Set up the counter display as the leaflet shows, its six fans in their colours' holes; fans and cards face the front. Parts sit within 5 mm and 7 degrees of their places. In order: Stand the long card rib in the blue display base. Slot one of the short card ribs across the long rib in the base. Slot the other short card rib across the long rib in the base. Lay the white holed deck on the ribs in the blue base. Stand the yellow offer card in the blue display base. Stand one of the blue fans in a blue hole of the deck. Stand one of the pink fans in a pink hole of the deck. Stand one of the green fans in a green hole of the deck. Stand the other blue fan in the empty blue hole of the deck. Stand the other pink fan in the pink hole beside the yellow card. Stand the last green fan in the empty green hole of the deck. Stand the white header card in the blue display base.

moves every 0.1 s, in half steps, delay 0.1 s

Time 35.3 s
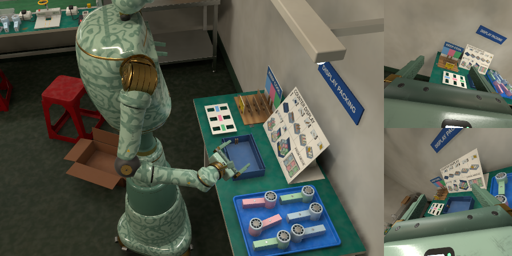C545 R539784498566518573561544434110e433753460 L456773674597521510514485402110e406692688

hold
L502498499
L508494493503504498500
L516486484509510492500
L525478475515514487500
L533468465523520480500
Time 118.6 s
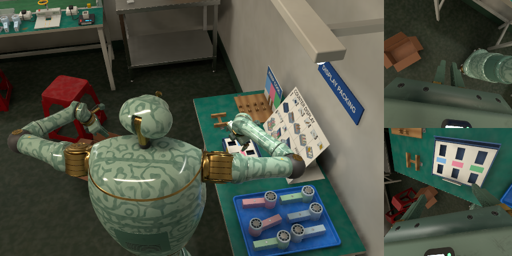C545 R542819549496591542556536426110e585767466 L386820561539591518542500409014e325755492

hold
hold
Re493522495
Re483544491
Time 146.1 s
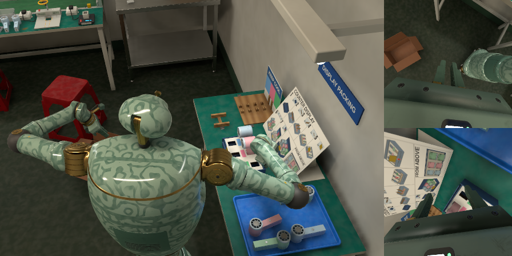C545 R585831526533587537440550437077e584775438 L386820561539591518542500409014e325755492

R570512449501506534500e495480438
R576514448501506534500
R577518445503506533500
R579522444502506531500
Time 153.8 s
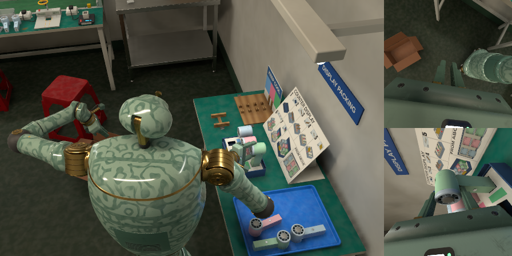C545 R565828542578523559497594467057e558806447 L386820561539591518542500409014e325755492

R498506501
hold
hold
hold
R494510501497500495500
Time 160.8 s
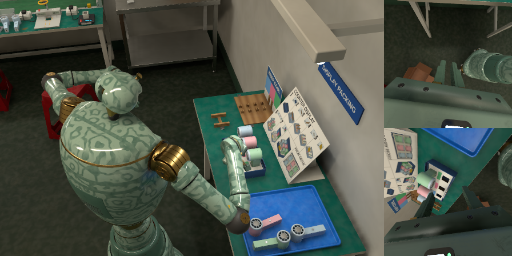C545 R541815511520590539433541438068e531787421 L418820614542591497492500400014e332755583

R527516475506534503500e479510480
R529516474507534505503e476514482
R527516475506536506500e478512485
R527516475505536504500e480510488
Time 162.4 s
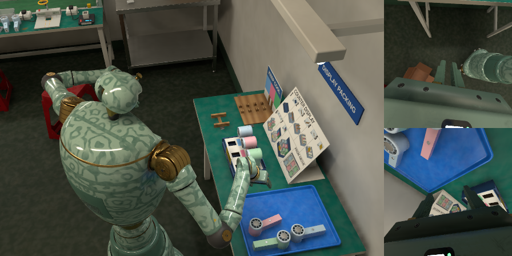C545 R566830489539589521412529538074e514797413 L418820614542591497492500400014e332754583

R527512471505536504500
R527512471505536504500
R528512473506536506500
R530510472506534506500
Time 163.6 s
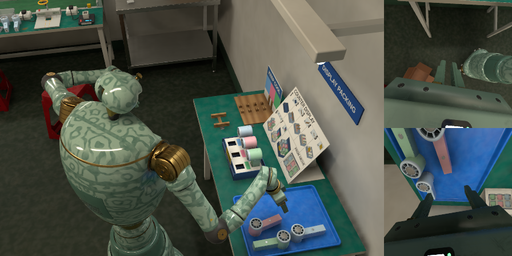C545 R585838469537593502467511594077e512802421 L418820613542591497492500400014e332754583

R530506472507536505500
R530508472506534506500
R529508470505534504500
R529506470505534504500
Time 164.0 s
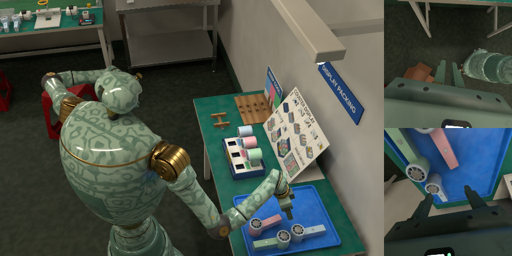C545 R592840463533594497493506600077e515803425 L418820613542591497492500400014e332754583

R529506470506536506500
R527506471507534505500
R525512475506532503500
R522518478504528503500
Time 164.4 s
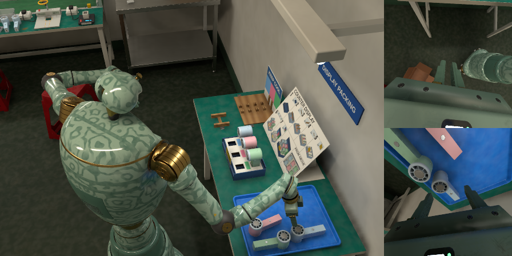C545 R598842456527596493520501598077e519802429 L418820613542591497492500400014e332754583

R515526487502522503500
R508530493501514502500
R503520496502508499500
hold
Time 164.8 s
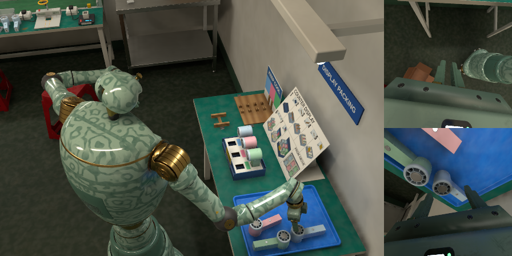C545 R601848454524597491534500594077e521801432 L418820614542591497492500400014e332754583

R499500498500500500500
R500500500
hold
hold
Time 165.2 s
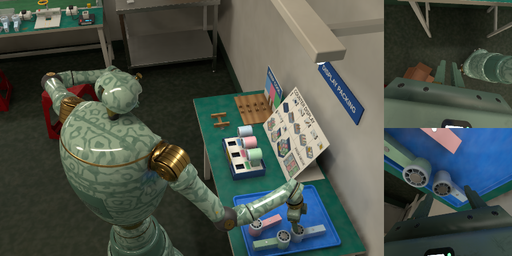C545 R601848454524597491535500594077e521801432 L418820613542591497492500400014e332754583

hold
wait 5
R497482495500498500500
R493466488500496500500
R488480484498494501500
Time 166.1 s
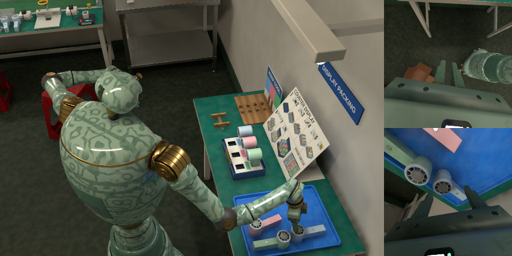C545 R601845453525597491534500594077e521801432 L418820613542591497492500400014e332754583

R489502481498494501500
R495520487
R502526495
R502518499
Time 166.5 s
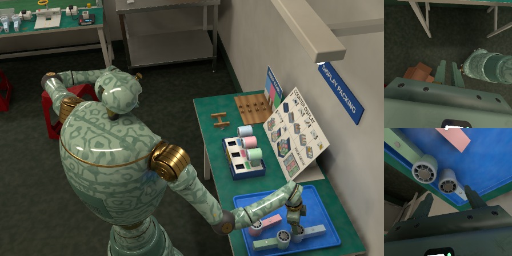C545 R599847450524597491531501595077e519801429 L418820613542591497492500400014e332754583

hold
hold
hold
R500500500
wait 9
R505516497500498500500
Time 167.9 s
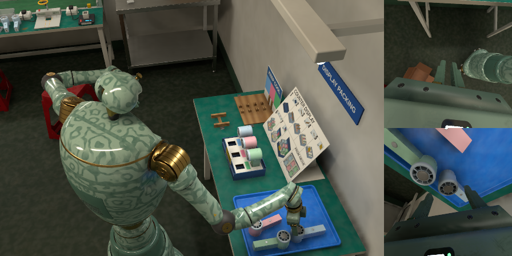C545 R600848450524597491531501595077e519801429 L418820613542591497492500400014e332754583

R510534497500498500495
R511540496
R510538497502500499492
R508536498
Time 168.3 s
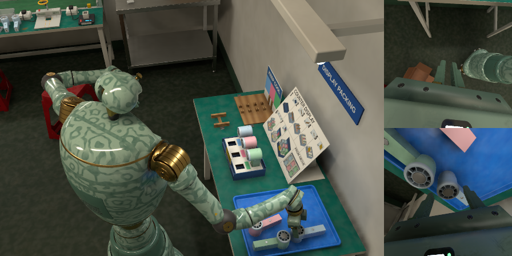C545 R602854449524597491530501595072e520801430 L418820613542591497492500400014e332754583

R507530496
R505516497
R502504499
hold
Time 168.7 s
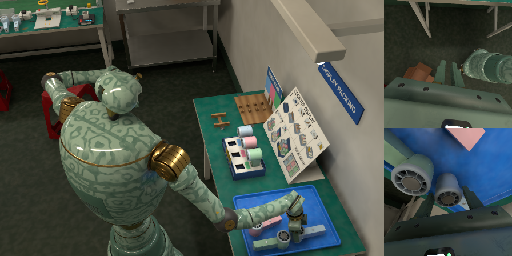C545 R603861449525597492530500595069e521800431 L418820613542591497492500400014e332754583

R498498501500500500482
hold
R500500500
hold
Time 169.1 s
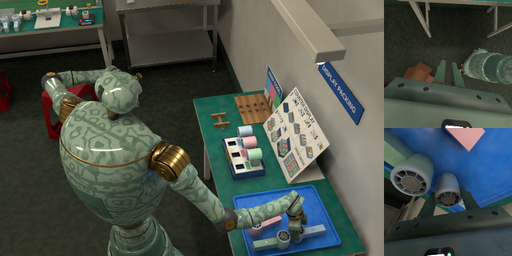C545 R603861449525597492530500595057e521801431 L418820613542591497492500400014e332754583

hold
R499500498500500500490
hold
hold
R500472500497498499500
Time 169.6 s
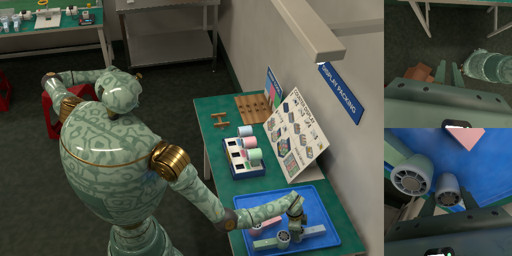C545 R603861449525597492530500595057e521801431 L418820613542591497492500400014e332754583

R500442500495496498500
R500416500495496498500
R498400501493494499500
R494398506488490500500
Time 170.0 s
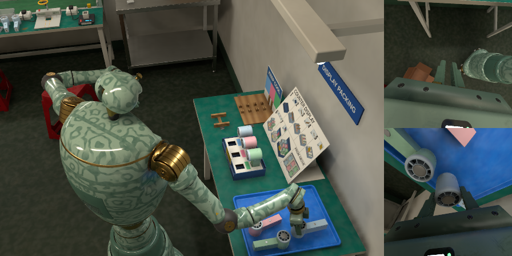C545 R603847449526596489527503596057e521800429 L418820613542591497492500400014e332754583

R488408511485484497500
R480434518479480496500
R472460523475478496500
R469478527472476495500e492506498
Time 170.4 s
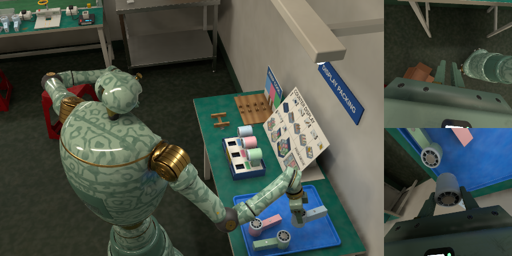C545 R599830452529593480515516598057e522799430 L418820613542591497492500400014e332754583

R467486528472474495500
R467488528473474497500
R467488528473474497500
R469488527475476496500
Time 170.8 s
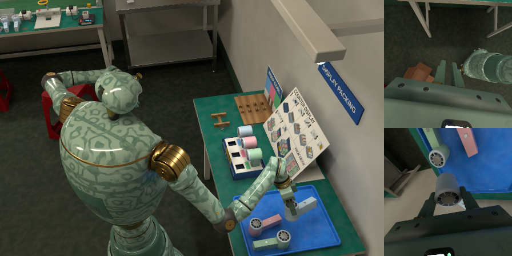C545 R592827458538587467497536593057e520801430 L418820613542591497492500400014e332754583

R470488528475476496500
R468488529472476495500
R468486529472474495500
R468486529473474497500
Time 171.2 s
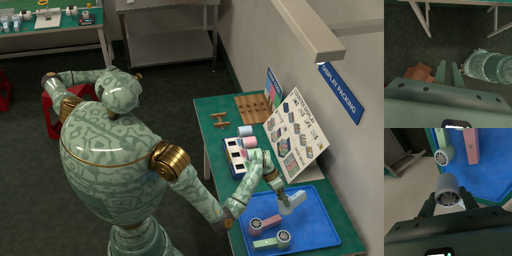C545 R585825465548577458482555581057e518803432 L418820613542591497492500400014e332754583

R470488528473476497500
R470488528474476494500
R469488531475476496500
R468488529473476497500e482516517
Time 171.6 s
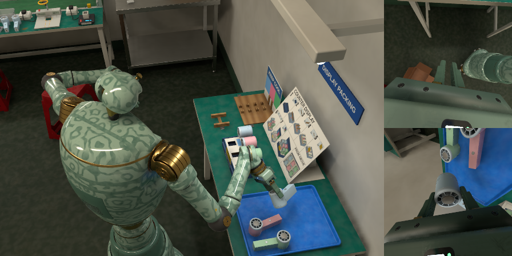C545 R579822471559566454469571563057e516805434 L418820613542591497492500400014e332754583

R470486528473476497500e478518517
R469486531474474494500e477516516
R469486534474474494500e478514515
R469488531473476497500e482512513
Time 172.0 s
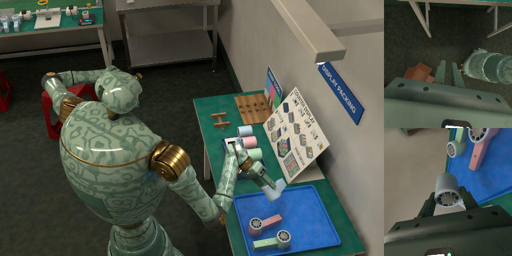C545 R572819478570554454462583540057e511809438 L418820613542591497492500400014e332755583

R470488533475476496500e484510512
R470490533474476494500e484508509
R469492534472476495500e486508508
R470492536473476497500e489506509
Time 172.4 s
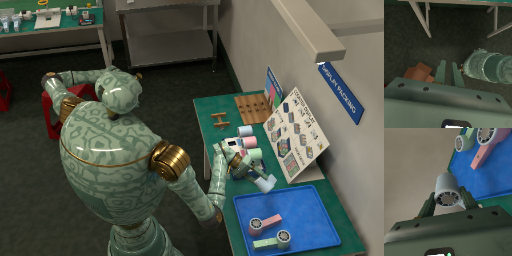C545 R565817486580543458459590514057e507811440 L418820614542591497492500400014e332754583

R472492539475476496500e491506508
R473492538475474496500e492504507
R472494539474474494500e492504507
R470496540474476494500e495502507
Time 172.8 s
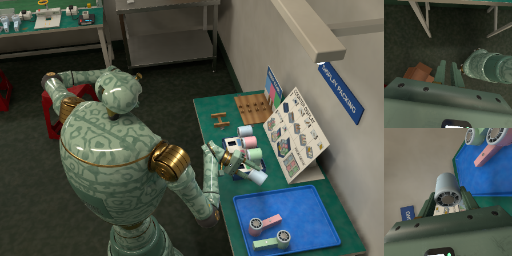C545 R558815495589532467462591487057e505813442 L418820613542591497492500400014e332755583

R472498541473476497500e500502509
R472498544473474497500e503500510
R472500544475474496500
R472500544474476494500
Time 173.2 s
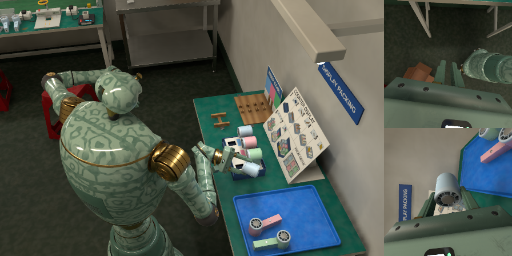C545 R552815504595524479470587462057e504813444 L418820613542591497492500400014e332755583

R473500545472476495500
R473502545473474497500
R471502546475474496500
R470502549475474496500
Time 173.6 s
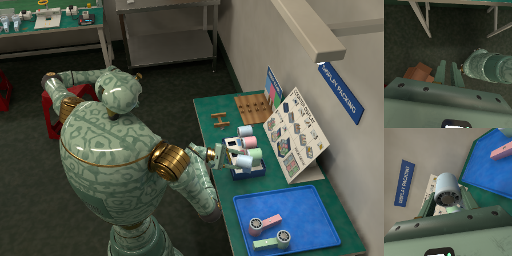C545 R546815515598517493482578439057e508812448 L418820614542591497492500400014e332755583

R471502555473474497500
R472502573475476496500
R473504591475476496500
R476502603477480497500e512482583
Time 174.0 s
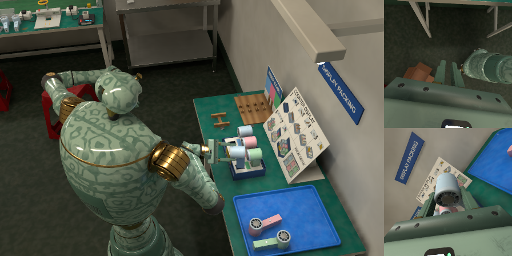C545 R539816529599514508497564423057e511810455 L418820613542591497492500400014e332755583

R479502609483482498500
R482502611486484499500
R484500610486484499500
R482500611486484499500
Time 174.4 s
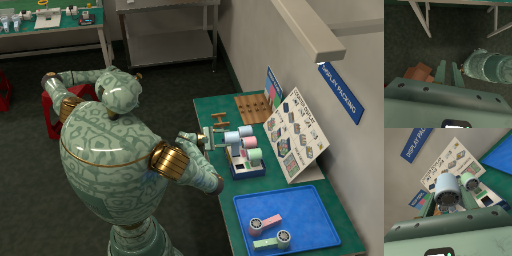C545 R535817553597514519509552415057e512806474 L418820614542591497492500400014e332755583

R483504608486484499500
R488516592488488500500
R494528570493492499500
R499536547e479476544
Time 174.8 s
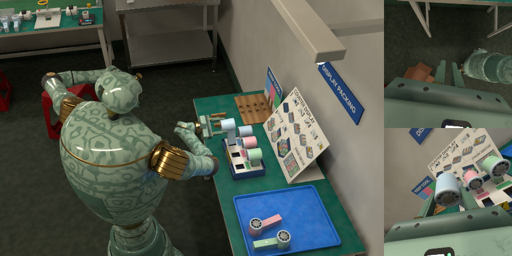C545 R532820575595514526518543412057e507798493 L418820614542591497492500400014e332755583

R504538528499498503500e481484531
R502524512
hold
hold
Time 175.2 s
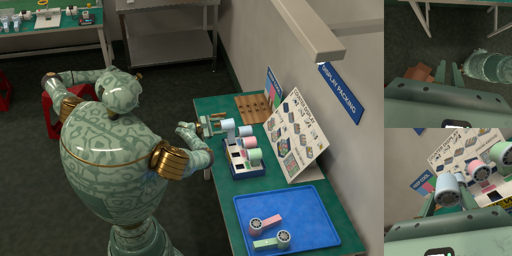C545 R533826581595515528519542411057e503794500 L418820614542591497492500400014e332755583

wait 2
R501498497
R505498497
R508500498
R505502497
